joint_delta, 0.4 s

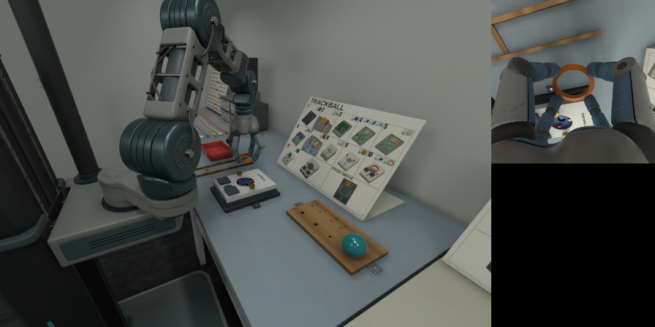R joints 60 -102 26 101 0 53 99, 441 124 880, 1 0 -100, 54 -84 0, 63, tips 0 -40 157, 41 0 157, 0 41 158, -40 0 158. Torso joints 551. Base. Camera 122 -572 1224, 37 81 -45, 90 -43 -2

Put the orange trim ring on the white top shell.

R609473377644496484332485t500505499i492500498m500492498r507500498 B500500500
